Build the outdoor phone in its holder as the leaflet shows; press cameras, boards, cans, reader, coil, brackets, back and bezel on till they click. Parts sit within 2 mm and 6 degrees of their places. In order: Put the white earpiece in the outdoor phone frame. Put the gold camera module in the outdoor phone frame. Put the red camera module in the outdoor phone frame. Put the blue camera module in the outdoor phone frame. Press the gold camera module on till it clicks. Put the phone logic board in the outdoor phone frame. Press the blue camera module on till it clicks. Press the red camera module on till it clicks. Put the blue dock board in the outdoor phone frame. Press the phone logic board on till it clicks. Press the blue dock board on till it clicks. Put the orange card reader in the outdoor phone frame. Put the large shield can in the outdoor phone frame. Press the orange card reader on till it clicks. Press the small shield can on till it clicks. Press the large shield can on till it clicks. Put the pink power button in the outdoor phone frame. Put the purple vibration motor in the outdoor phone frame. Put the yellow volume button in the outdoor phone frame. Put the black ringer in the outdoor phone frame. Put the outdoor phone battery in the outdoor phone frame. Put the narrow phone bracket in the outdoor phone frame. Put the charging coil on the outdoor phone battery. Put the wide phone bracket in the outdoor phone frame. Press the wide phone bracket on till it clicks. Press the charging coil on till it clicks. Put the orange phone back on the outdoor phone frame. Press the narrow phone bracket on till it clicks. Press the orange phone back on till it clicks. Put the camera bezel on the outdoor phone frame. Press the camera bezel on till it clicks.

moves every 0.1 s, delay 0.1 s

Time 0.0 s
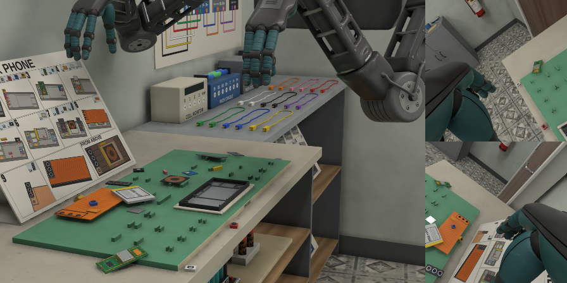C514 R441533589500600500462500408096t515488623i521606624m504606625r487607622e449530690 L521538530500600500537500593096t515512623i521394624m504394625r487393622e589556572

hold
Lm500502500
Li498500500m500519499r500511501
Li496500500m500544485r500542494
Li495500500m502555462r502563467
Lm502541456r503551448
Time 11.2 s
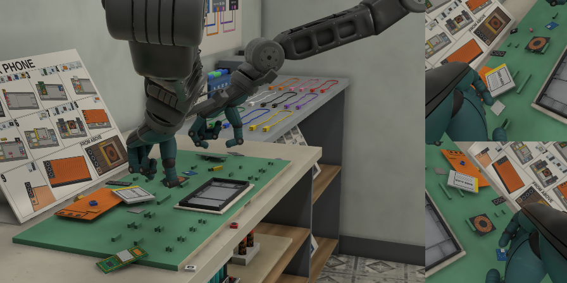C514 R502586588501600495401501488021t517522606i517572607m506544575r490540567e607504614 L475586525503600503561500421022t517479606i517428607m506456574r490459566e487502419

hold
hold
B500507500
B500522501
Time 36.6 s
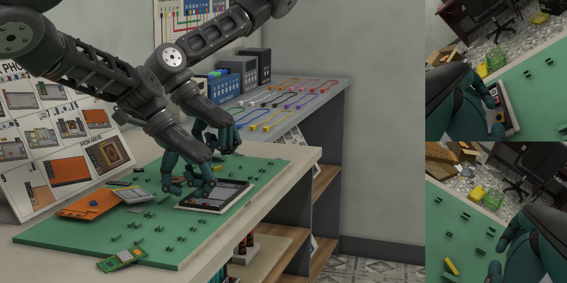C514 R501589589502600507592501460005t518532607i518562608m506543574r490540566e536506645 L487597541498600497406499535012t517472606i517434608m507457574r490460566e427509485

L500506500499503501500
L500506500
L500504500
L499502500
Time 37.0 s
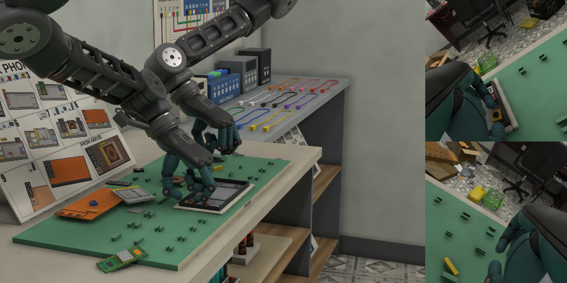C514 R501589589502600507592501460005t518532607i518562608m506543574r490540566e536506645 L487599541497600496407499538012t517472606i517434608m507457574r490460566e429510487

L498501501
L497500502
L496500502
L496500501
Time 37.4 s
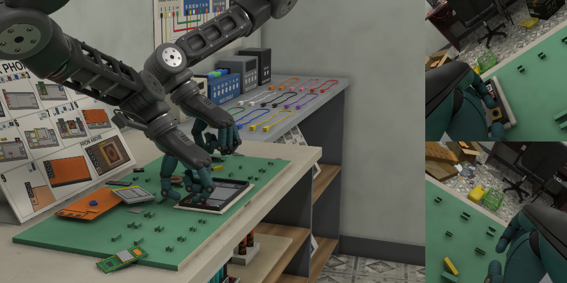C514 R501589589502600507592501460005t518532607i518562608m506543574r490540566e536506645 L486599541497600496407499538012t517472606i517434608m507457574r490460566e429510487

hold
L500498500
L501496500
L499491501
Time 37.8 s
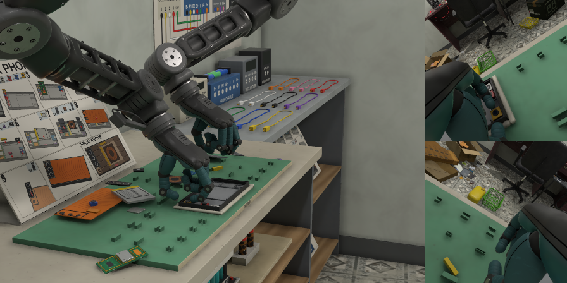C514 R501589589502600507592501460005t518532607i518562608m506543574r490540566e536506645 L486598541497600496407499538012t517472606i517434608m507457574r490460566e428510487

L495486504e494491503
L493484507
L493485508
L496489505
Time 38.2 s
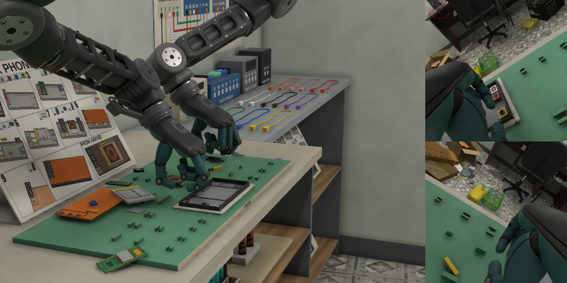C514 R501589589502600507592501460005t518532607i518562608m506543574r490540566e536505645 L484592544497600496407499538012t517472606i517434608m507457574r490460566e426506487

hold
L499499500
hold
Lt500499500i500501500
L496499499500498500500i500502499
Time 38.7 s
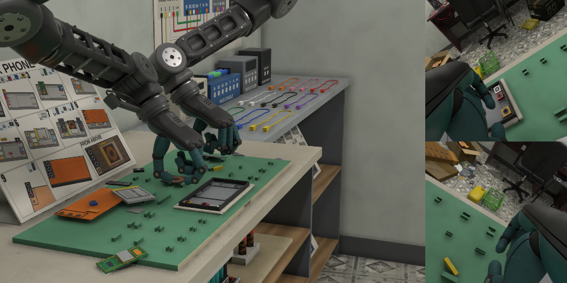C514 R501589589502600507592501460005t518532607i518562608m506543574r490540566e536505645 L483591544497600496407499538012t517472606i517434608m507457574r490460566e425506488

L489498498500494500500t501496499i501504499m500500497r500499498
L479498497500489500500t500499500i500501500m499500500r500500501
L468499495500483500500t500497499i500503499m500500498r500500499
L460500494500478500500t499500500i500501500m500500502r500500501
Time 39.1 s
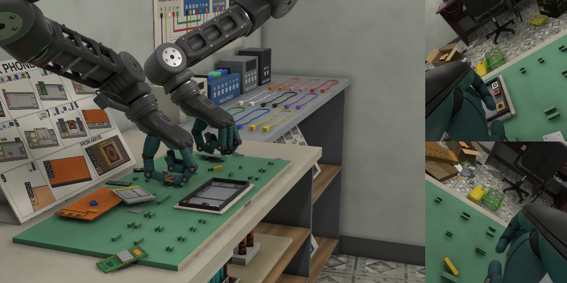C514 R501589589502600507592501460005t518532607i518562608m506543574r490540566e536505645 L475590543498600496403499523008t518470606i518437607m506457573r490460565e422504480

L454500493500475500500t500498499i501503499m500500499r500500498e487492462
L452500493500474500500t500501501i500499501m500500502r500500501e490491463
L451500493500474500500e493491463
L455501492500475500500e496493467
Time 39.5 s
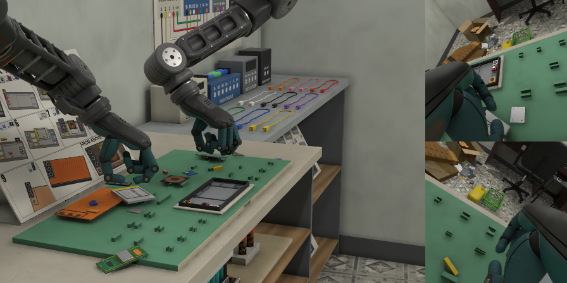C514 R501589589502600507592501460005t518532607i518562608m506543574r490540566e536505645 L455590540499600495401499487007t517469606i518437608m506457574r490460565e418501465

L459501493500477500500e498495472
L468501495500482500500e499496480
L478504497500488500500
L488505498500494500500
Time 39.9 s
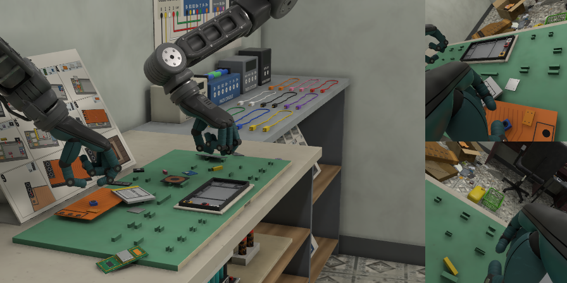C514 R501589589502600507592501460005t518532607i518562608m506543574r490540566e536505645 L441591537501600495408499461008t517470606i518437608m506457574r490460566e418499456

L495504499
hold
L500501501
hold
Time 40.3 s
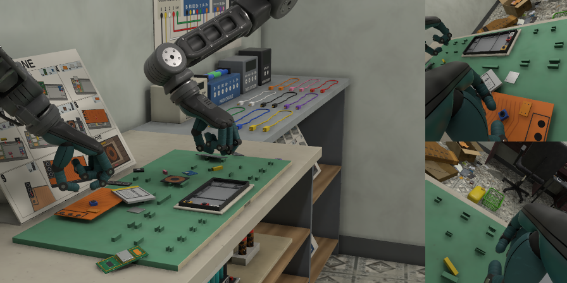C514 R501589589502600507592501460005t518532607i518562608m506543574r490540566e536505645 L440592537501600495409499460008t517470606i518437608m506457574r490460566e418500456

hold
L501501500500499500500
L505504500
L510508499
L511509500
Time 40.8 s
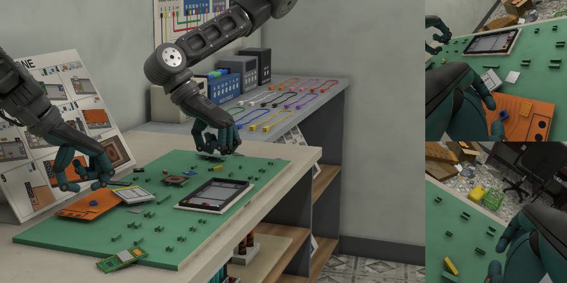C514 R501589589502600507592501460005t518532607i518562608m506543574r490540566e536505645 L441593537501600495409499459008t517470606i518437608m506457574r490460566e418500456

L508509500
L503508500
L501507499
L500505500
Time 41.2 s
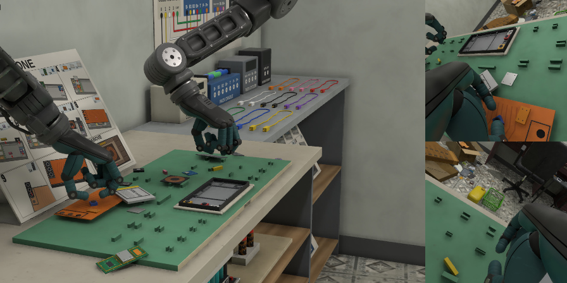C514 R501589589502600507592501460005t518532607i518562608m506543574r490540566e536505645 L444597537501600495409499459008t517470606i518437608m506457574r490460566e420503456

L500504500t500495500i500505500
hold
L500502500i501505500
Lt500498500i501505500
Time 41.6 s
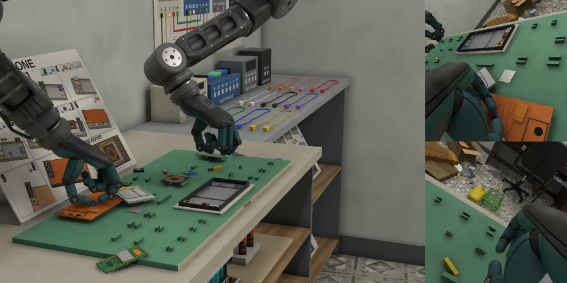C514 R501589589502600507592501460005t518532607i518562608m506543574r490540566e536505645 L444598537501600495409499459002t517466606i518441608m506457574r490460566e420503457

Lt500501500i500501500
Lt500501498i500502498m500500499r500500499
Lt500498498i500503498m500500497r500500497
Lt500498498
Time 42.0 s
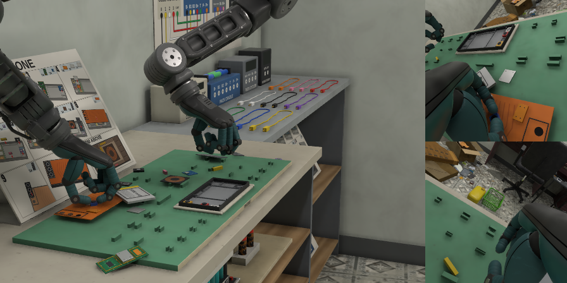C514 R501589589502600507592501460005t518532607i518562608m506543574r490540566e536505645 L444598537501600495409499459002t517467606i518442607m506457574r490460565e420503457

Lt501496499i501504499m500500497r500500497
L500497500m500500497r500500497
L500495500m500500497
L500490500m500500497r500500497
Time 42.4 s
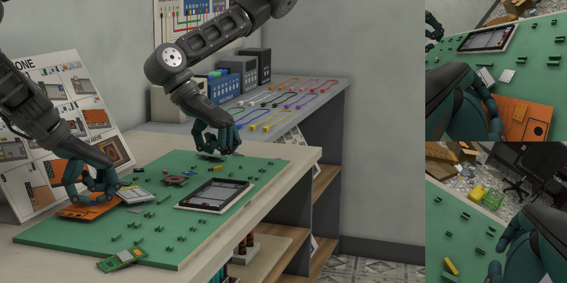C514 R501589589502600507592501460005t518532607i518562608m506543574r490540566e536505645 L444598537501600495409499459002t518466606i519443608m506457570r490460561e420503457

L500487500m500500497
L500488500
L499492500t500496498m500499498r500499499
L500496500
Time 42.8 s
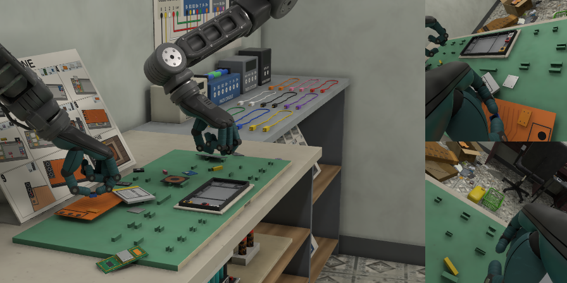C514 R501589589502600507592501460005t518532607i518562608m506543574r490540566e536505645 L444593537501600495409499459002t518466607i519443608m507457566r490460559e419501455

hold
Lm500500499r500499499
hold
L501500501
L508500501500504500500
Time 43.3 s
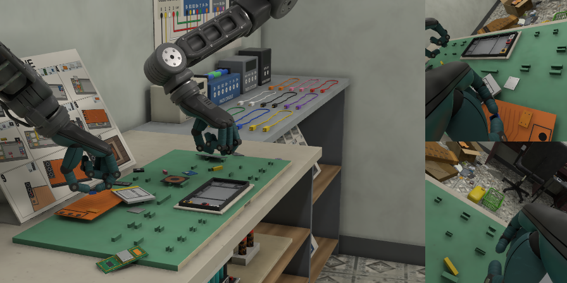C514 R501589589502600507592501460005t518532607i518562608m506543574r490540566e536505645 L444593537501600495409499459002t518466607i519443608m507456565r490458558e419501455

L518501500500509500500e499500509
L531502500500515500500e500502515
L540502500500520500500e501505521
L550502501500524500500e504508527
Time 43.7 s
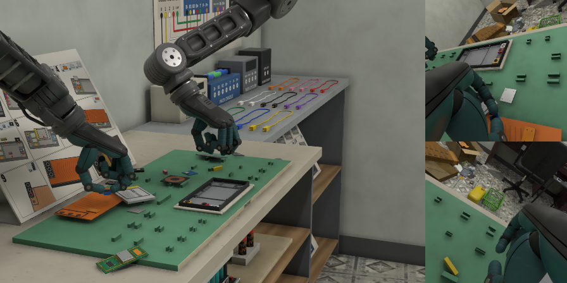C514 R501589589502600507592501460005t518532607i518562608m506543574r490540566e536506645 L456593537500600495403499477002t518466607i519443608m507456565r490458557e419502461

L554503501500526500500e506509533
L556503501500528500500e509510537
L554503501500528500500e512511539
L548502501500524500500e514510537
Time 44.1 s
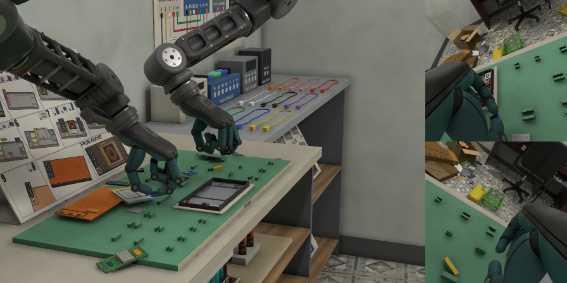C514 R501589589502600507592501460005t518532607i518562608m506543574r490540566e536506645 L478595538498600496401499516002t518466607i519443608m507456565r490458557e422506476

L540502500500520500500e515508531
L527504500500514500500e512506523
L517505500500509499500
L508505500
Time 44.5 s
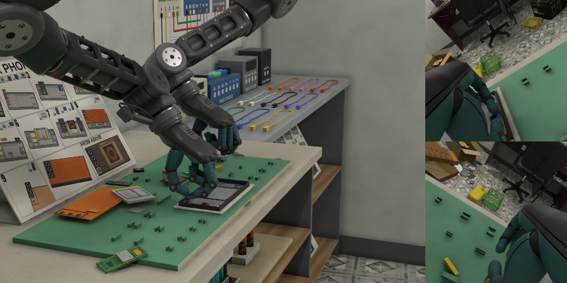C514 R501589589502600507592501460005t518532607i518562608m506543574r490540566e536506645 L491596538497600496407499537002t518466607i519443608m507456565r490458557e427509486

L503503500
L500502500500500500500
hold
hold
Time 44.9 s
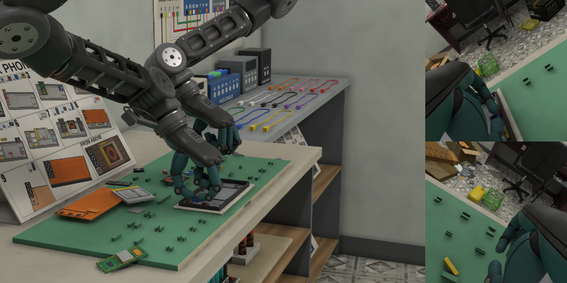C514 R501589589502600507592501460005t518532607i518562608m506543574r490540566e536506645 L492597538497600496408499539002t518466607i519443608m507456565r490458557e428510486

L500501500
L500503500t500497498i500503498
L500503500t500499500i500501500
L500502500t500501500i500499500
Lt500503500i500497500
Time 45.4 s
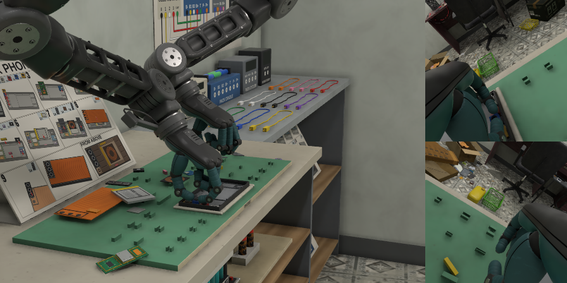C514 R501589589502600507592501460005t518532607i518562608m506543574r490540566e536506645 L492598538498600496408499538002t518467607i519443608m507456565r490458557e429510486

L500500500
L500497500t500501500i500497500m500501504r500501503
L499493501t500499500m500500506r500501505
L495485504i499499500m500500506r500501506
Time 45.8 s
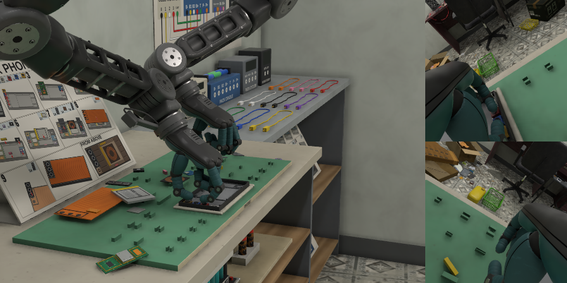C514 R501589589502600507592501460005t518532607i518562608m506543574r490540566e536506645 L492597538497600496408499538006t518469607i519439608m507457568r490459560e428510486

L492480508m500500505r500501505
L493484508m500500504
L497493504r500500502
hold
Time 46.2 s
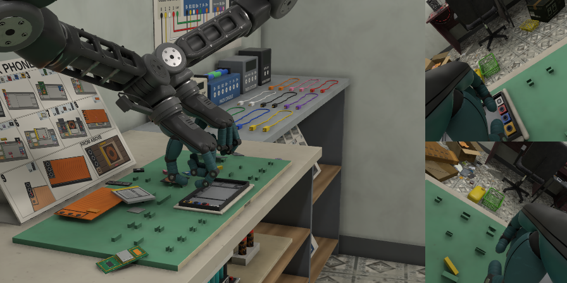C514 R501589589502600507592501460005t518532607i518562608m506543574r490540566e536506645 L489591541498600496408499538005t518468607i518439608m507456574r490460565e426507487

hold
hold
Rt503502501i500503501m500500501
Rt524513502i498518509m499500514r500499507
Rt541530495i501553507m497529546r498508533
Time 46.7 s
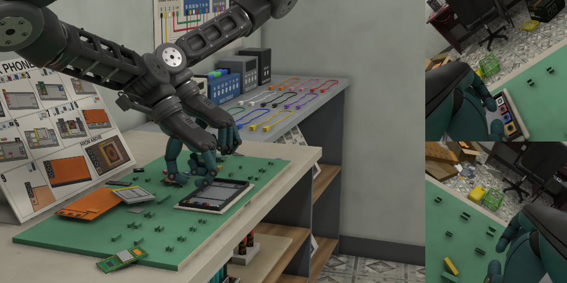C514 R501589589502600507592501460004t525535609i517567612m506543578r490540567e536506645 L489591541498600496408499538005t518468607i518439608m507456574r490459566e426507487

Rt542545482i505566495m496582544r495549553
Rt522552470i507558480m499602514r492593532
Rt497545470i509530481m501576485r492590500
Rt489527481m502531482r499553481
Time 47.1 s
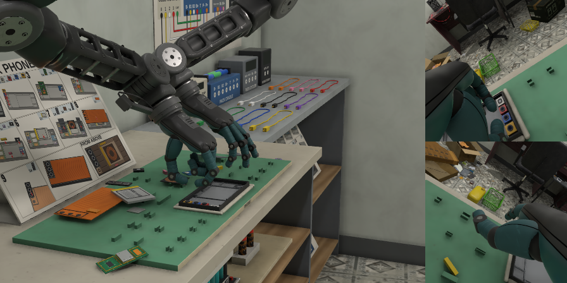C514 R501589589502600507592501460033t567592582i523639601m504641614r482623615e536506645 L489591541498600496408499538005t518468607i518439608m507456574r490459566e426507487

Rt494510491i502499501m501506495
Rt498494505i494478519m499478513r502495504
Rt494478513i490445529m499431515r502455517
Rt483464513i493420522m501404481r505413497
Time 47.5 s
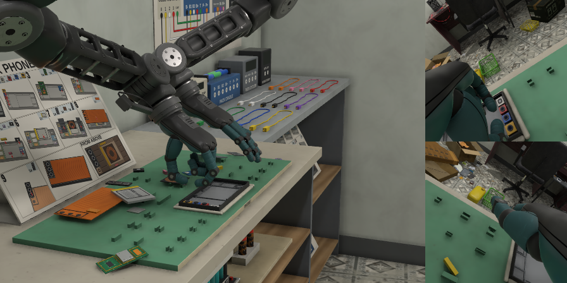C514 R501589589502600507592501460009t556594582i520619618m503618623r483624613e536506645 L489591541498600496408499538005t518468607i518439608m507456574r490459566e426507487

Rt471456502i497431507m503425454r507415460
Rt471462494i500462497m502467455r506451447
Rt482477494
Rt490490497m500499493
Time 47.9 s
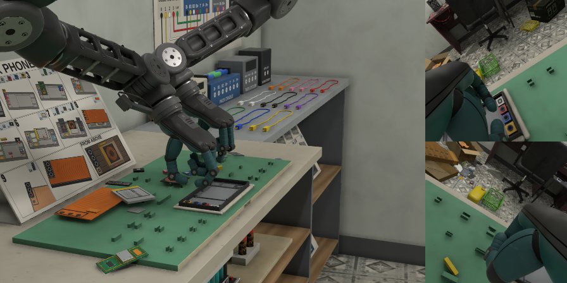C514 R501589589502600507592501460000t525547582i517552626m506544577r490540569e536506645 L489591541498600496408499538005t518468607i518439608m507456574r490459566e426507487

Rt497498498i501496499r500500497
R499500497500503500500t498498499i500498499 L498500498500497500500t499511500i499488500
R498500492500509500500 L496500493499491500500t499512500
R495500484500518500500 L493501485498481500500i499490499
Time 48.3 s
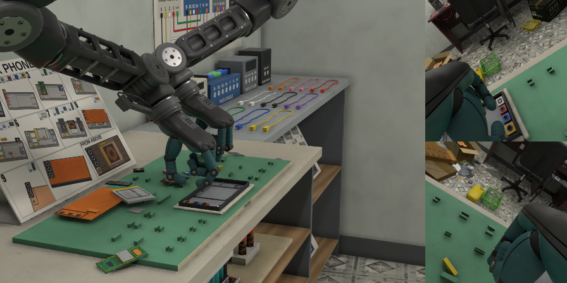C514 R501589588503600507589501455000t522544581i517547624m506543574r490540566e536506645 L488591540498600496406499533018t517476607i517430608m507456574r490459566e425507484

R492501476501527499500 L491501477498472499500
R490501470501534499500i500502501 L488501470498465498500e489495439
R489501466501539499500i500502501 L486502466497461498500
R489501465501541499500 L485502465497458498500
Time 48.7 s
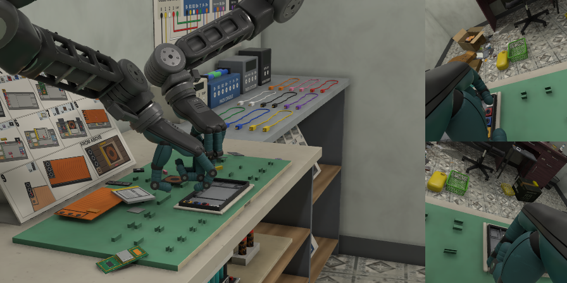C514 R497590576507600506560501420000t521544581i518547624m506543574r490540566e539508643 L483592528502600492401501487024t517480607i517426607m507456574r490459566e421505461

R489501464501542498500 L486502464498457497500
R489501463501543498500 L485501463499457496500
R489500463500543499500 L485502464499457496500
R490500464500542499500 L485502464500457496500
